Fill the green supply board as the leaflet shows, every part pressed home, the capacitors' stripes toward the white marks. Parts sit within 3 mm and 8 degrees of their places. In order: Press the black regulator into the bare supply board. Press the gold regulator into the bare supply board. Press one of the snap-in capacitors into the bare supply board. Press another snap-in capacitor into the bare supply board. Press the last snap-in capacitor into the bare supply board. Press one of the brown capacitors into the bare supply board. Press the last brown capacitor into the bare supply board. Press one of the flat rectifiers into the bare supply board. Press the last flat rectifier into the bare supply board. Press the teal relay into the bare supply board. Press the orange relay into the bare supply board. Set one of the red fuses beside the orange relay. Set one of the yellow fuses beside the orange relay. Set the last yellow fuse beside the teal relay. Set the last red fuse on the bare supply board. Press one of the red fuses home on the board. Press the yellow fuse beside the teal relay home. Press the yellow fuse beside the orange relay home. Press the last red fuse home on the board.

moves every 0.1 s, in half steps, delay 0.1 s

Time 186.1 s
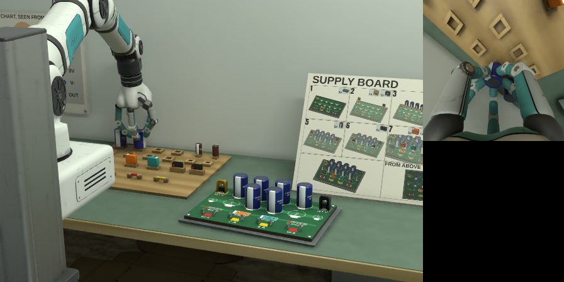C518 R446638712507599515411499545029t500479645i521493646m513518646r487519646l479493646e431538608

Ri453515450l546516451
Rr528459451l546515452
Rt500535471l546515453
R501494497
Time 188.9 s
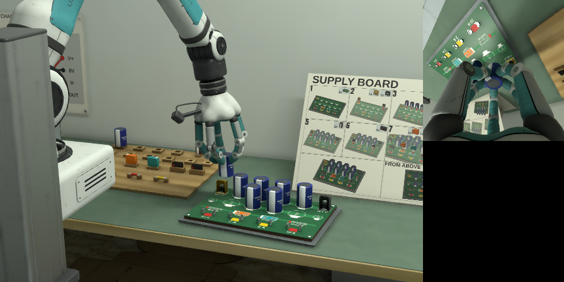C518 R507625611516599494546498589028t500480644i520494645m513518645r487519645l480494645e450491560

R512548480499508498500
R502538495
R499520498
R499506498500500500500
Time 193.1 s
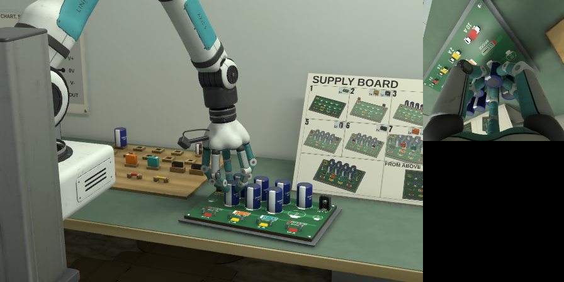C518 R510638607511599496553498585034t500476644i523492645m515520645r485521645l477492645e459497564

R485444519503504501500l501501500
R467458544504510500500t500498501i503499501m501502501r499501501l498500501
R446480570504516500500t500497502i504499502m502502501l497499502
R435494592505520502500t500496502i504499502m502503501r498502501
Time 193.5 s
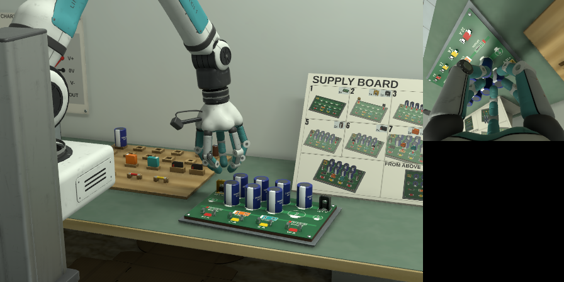C518 R504629614510599498558496582034t500476644i523492645m515521645r485521645l476493645e453493561

R429498602507522501500t500497502l497499501
R425500604510524502500t500498501m501501501
R424498602510524502500i501500500
R426498601508522503500t500499500
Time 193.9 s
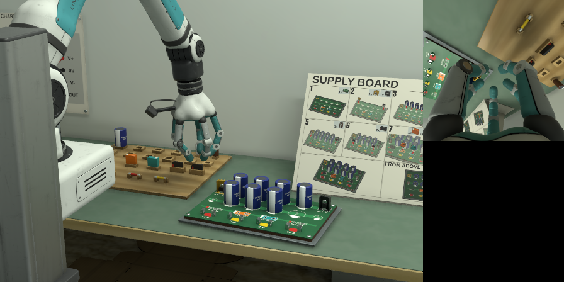C518 R486628640510600502572492569040t500472647i526492646m517523647r484523646l473491646e446496573

R427498603509522504500
R427500603511524503500
R427500603510524502500
R427498603508522503500
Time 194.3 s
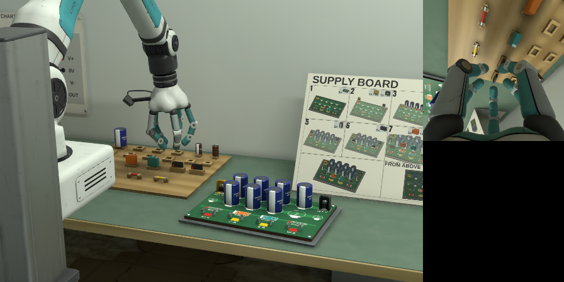C518 R472629660509599505582490556041t500472646i527492646m517523647r484523646l473491646e441501581

R427498603509522504500
R427498603509522504500
R429498602509522504500
R429498602509522504500
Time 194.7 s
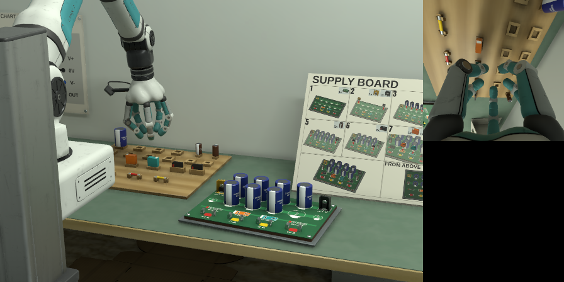C518 R455628684508599509591489540041t500472646i527492646m517523647r484523646l473491646e435510592

R428498600509524504500
R428498600509522504500
R432498596509520504500
R446500578509518504500
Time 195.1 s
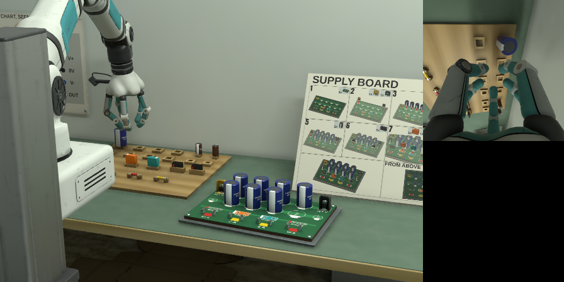C518 R439629707507599513597490523041t500472646i527492646m517523647r484523646l473491646e428525603

R460502554506512503500
R481506528504506503500
R496512509503502501500
hold
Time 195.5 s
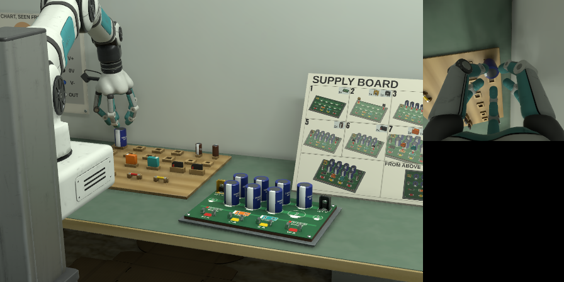C518 R432630718506599516598491515041t500472646i527492646m517523647r484523646l473491646e424540609

R501500497
hold
hold
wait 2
R502496495
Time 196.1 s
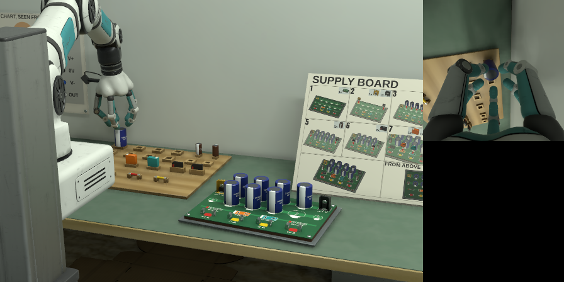C518 R432631718506598516598491515041t500472646i527492646m517523647r484523646l473491646e424540609

hold
R503496496
hold
hold
hold
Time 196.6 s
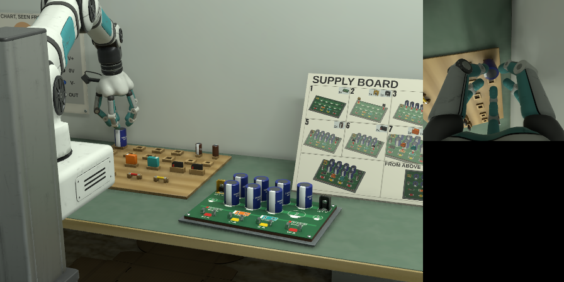C518 R432631717506598516598491515041t500472646i527492646m517523647r484523646l473491646e424540609

R500510496
R500520496
R500528496
R501526497
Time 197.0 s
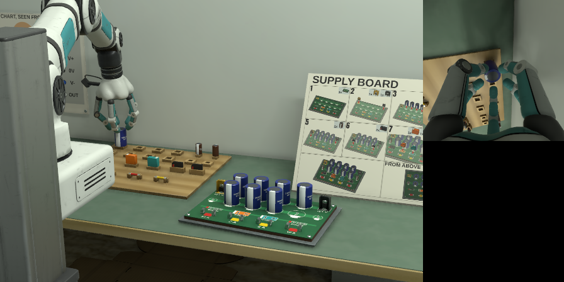C518 R432634717506598516598491515041t500472646i527492646m517523647r484523646l473491646e424541609

R501518497
R501508497
hold
hold
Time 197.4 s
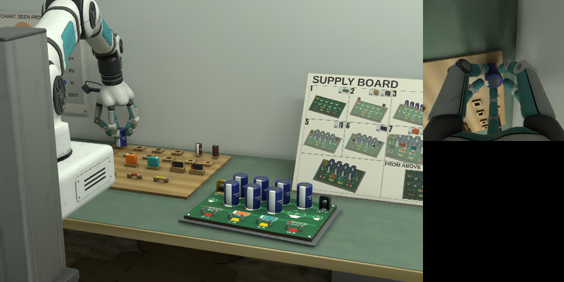C518 R432638717506598516598491515041t500472646i527492646m517523647r484523646l473491646e424543610

hold
R501498497t500503500i497501500m498497500r501498500l502501500
Rt500505500i496501500m497496500r502497500l504501500
Ri496501500m497496500
Rt500505500i495501500m497496500r502497500l504501500
Rt500501500i495501500m499499499r502497500l504501500
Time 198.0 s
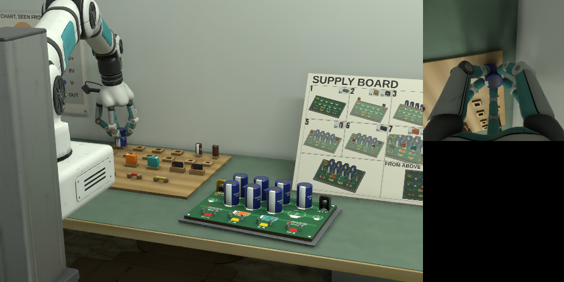C518 R432638717506598516598491515034t500476647i524492647m515520647r485520646l476492646e424543610

Ri499500500m500500499r503497500l499500500
Rt500516491i479507487m486480486r513482488l521507488
Rt500531479i460513467m474464467r524467469l539513469
Rt500540466i452516447m469458447r529460448l548516449
Rt500538470i454516453m471460453r528462454l546515454
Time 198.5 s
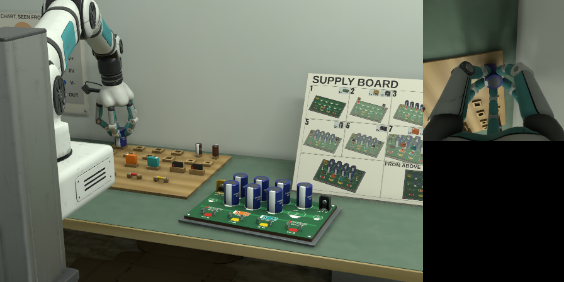C518 R432638717506598516598491515029t500478646i521493646m513518646r487518646l479493646e424543610

Rt500533476i459514462m475463462r526466463l541513463
Rt500528481i463512470m478466469r523469470l537512470
R501494497
R501492497
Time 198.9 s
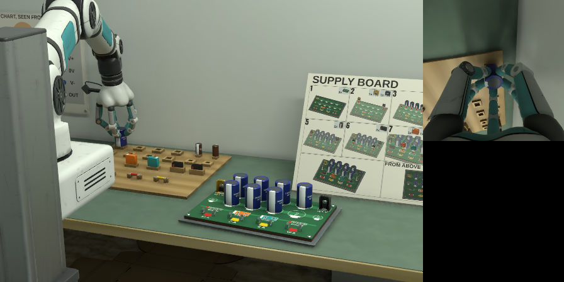C518 R432638717506598516598491515028t500479645i520493645m512518645r487518645l479493645e424543610

R501488497
R501484497
R502480495
R504474491
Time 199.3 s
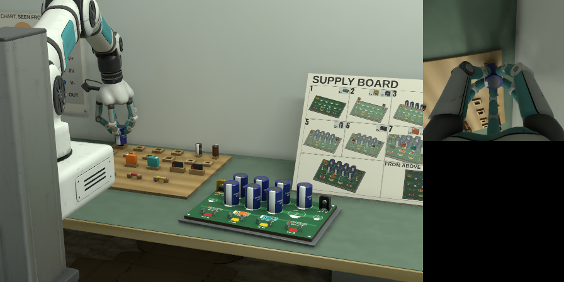C518 R432636717506598516598491515028t500478645i520493645m512518645r487518645l479493645e424542610

R519456476
R541432454t500530479i461514466m477464466r525467466l539513467
R564428428t500534475i458515460m475461460r527464460l542514461
R582446406498502501500t500537471i455516454m473459454r529462454l545515455
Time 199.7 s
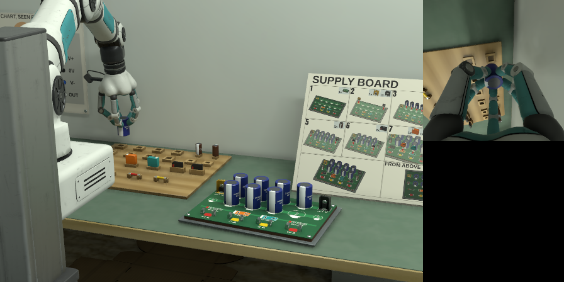C518 R438625711506598517598491515028t500479645i520493645m512518645r487518645l479493645e428524602

R589470398t500538469i454516451m472458450r529461451l546515451
R591488397
R592496394499502498500t500536471i455516454m473459454r528462454l545514455
R592498394
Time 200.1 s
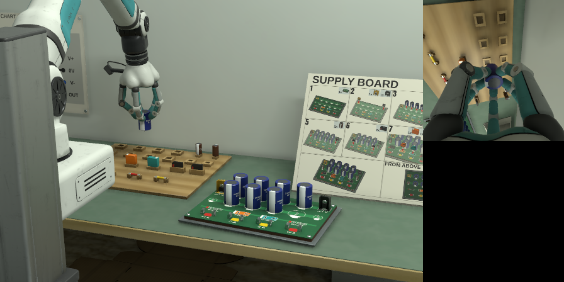C518 R455620692506598516599492514028t500479645i520493645m512518645r487518645l479494645e434511592

R593498396498502501500t500538470i454516451m472458451r529461451l546514452
R591498397498502501500
R591496397500502500500
R591496397
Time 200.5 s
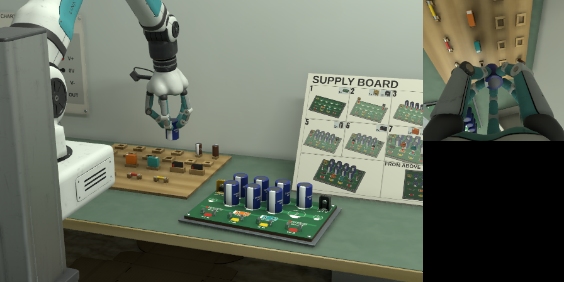C518 R475620669506599516599492513027t500479645i520493645m512518645r487518645l479493645e442500580

R593498396499502498500t500536471i455516454m473459454r528462454l545514455
R593498396497504499500t500532477i459515463m476462463r526465463l541513464
R591498397t500533475i458515460m475461460r527464460l542513461
R590498395t500536472i455516454m473459454r528462454l545514455
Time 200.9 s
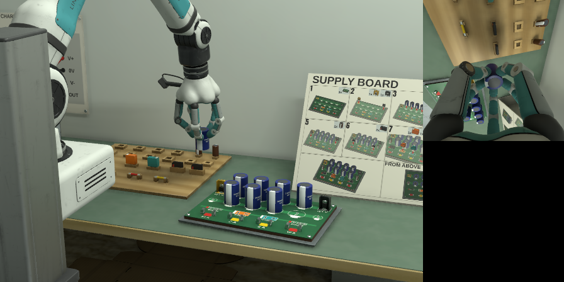C518 R495620646507598516599491511028t500479645i520493645m512518645r487518645l479493645e448495568

R590498395500502500500t500538469i454516450m472458450r529461450l546515451
R591498397i454516451m473458451
R591498397499502498500
R591498397l546514452
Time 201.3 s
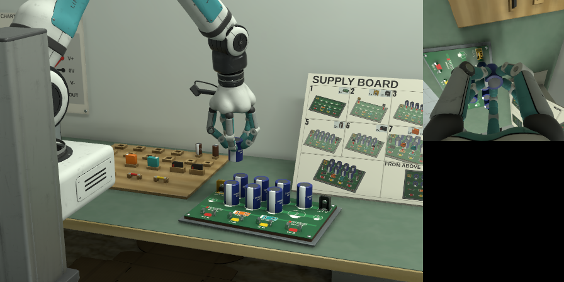C518 R515620624506598516599492510027t500479645i520493645m512518645r487518645l479494645e455492559

R589498398499502498500
R589500398
R578514408500502500500
R563532427
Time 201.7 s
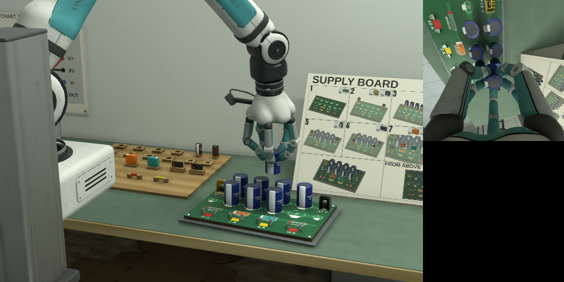C518 R535620601507598516599491509027t500479645i520493645m513518645r487518645l479494645e463493550

R541548452497502499500
R519558476
R503552494
R497532499
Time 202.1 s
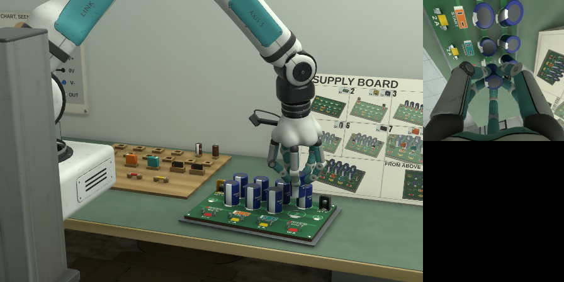C518 R545630590507599515599492508027t500479645i520493645m513518645r487518645l479494645e473499549

R497512499
Rt500534475i457516459m475460460r527463458l543513460
Rt500529480i462515467m479464468r524467466l538511468
Rt500528482i463515470m480465471r523468469l537511471
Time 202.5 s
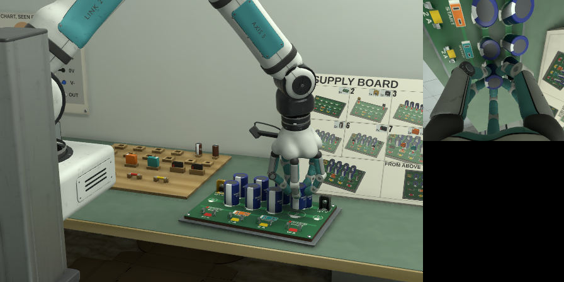C518 R545635590507599515599492508028t500479645i520493645m513518645r487518645l479493645e475501550

Rl537511470
hold
R497498499
R496498500
R496498500
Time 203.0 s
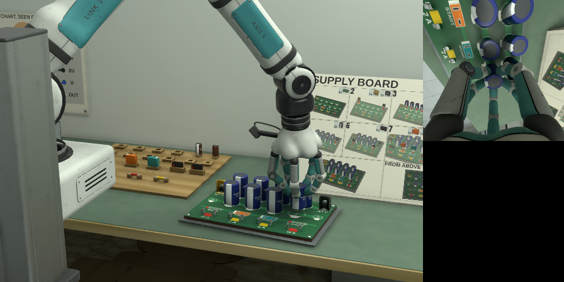C518 R545635590507599515599491508028t500478645i521493646m513518646r487518645l479493645e475501550

hold
hold
R497504499498502501500
R497510499495504503500
R498508501
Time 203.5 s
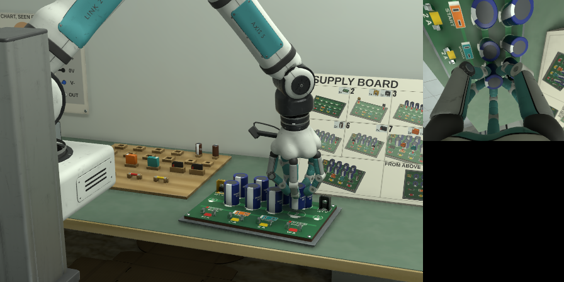C518 R545635590507599514599492507028t500478645i521493646m513518646r487518645l479493645e475501550

R500506500
R499504498
R498504496
R497506499i463515468
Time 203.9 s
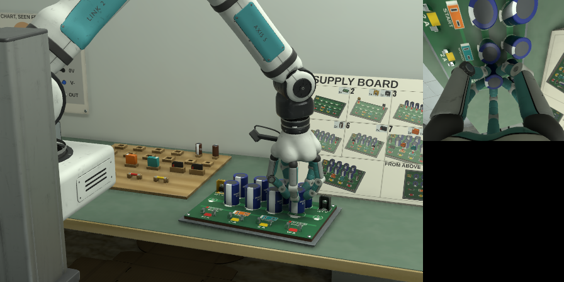C518 R545637590506599513600493506028t500478645i521493646m513518646r487518645l479493645e476503551

R497512499
R497520499t500532477i459516462m476462464r525465462l541512464
R497528499t500535474i456517456m474460458r527463456l544513459
R497532499t500538469i453516450m470459449r528461452l546515452
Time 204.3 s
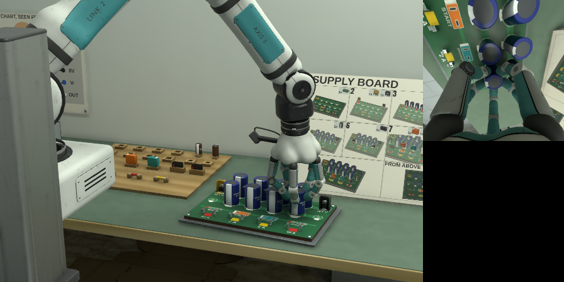C518 R545638590507599513600492506028t500479645i521493645m513518646r487518645l480493645e477503552

R496536497
hold
hold
R499518498
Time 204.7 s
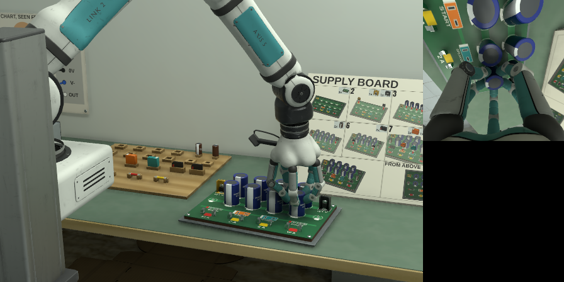C518 R545640590507599513599492506027t500479645i520493645m513518645r488518645l480494644e478504552

R497508499
R497500499
R499494498
hold
